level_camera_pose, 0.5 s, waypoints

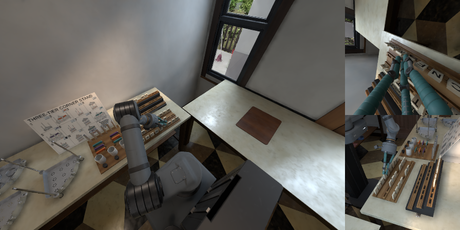R -63 752 559, 54 72 43, 27 34 -90, 11. Base. Camera 827, 0 76 65, 100 0 0
R484688390554572543527534410011 B500500500

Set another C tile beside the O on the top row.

R468667429542575551521546414008
